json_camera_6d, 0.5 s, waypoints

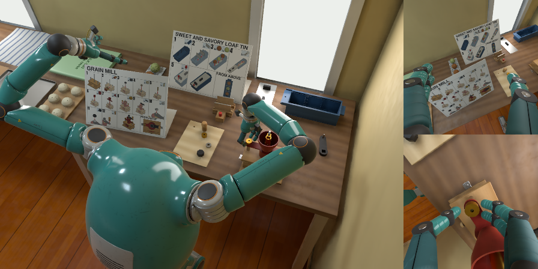R 200 25 1518, 5 62 78, 74 -55 39, 35, tips 0 -26 145, 12 25 146, -12 26 147. L -343 -315 1343, 48 -12 87, 72 62 -31, 126, tips 0 75 145, 12 -74 147, -12 -74 147. Base. Camera 1338, -4 -63 -77
{"right": {"position": [0.200, 0.025, 1.518], "rotation": [-0.667, -0.560, 0.491, 0.743, -0.547, 0.385], "gripper": 0.035, "thumb": [0.000, -0.026, 0.145], "index": [0.012, 0.025, 0.146], "middle": [-0.012, 0.026, 0.147]}, "left": {"position": [-0.343, -0.315, 1.343], "rotation": [0.500, -0.774, -0.389, 0.718, 0.622, -0.313], "gripper": 0.126, "thumb": [0.000, 0.075, 0.145], "index": [0.012, -0.074, 0.147], "middle": [-0.012, -0.074, 0.147]}, "base": [0.000, 0.000, 0.000]}

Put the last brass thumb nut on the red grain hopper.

{"right": {"position": [0.182, 0.003, 1.509], "rotation": [-0.607, -0.600, 0.521, 0.793, -0.502, 0.347], "gripper": 0.038, "thumb": [0.000, -0.027, 0.145], "index": [0.012, 0.027, 0.146], "middle": [-0.012, 0.028, 0.147]}, "left": {"position": [-0.343, -0.315, 1.343], "rotation": [0.498, -0.774, -0.390, 0.718, 0.621, -0.314], "gripper": 0.126, "thumb": [0.000, 0.075, 0.145], "index": [0.012, -0.074, 0.147], "middle": [-0.012, -0.074, 0.147]}, "base": [0.000, 0.000, 0.000]}
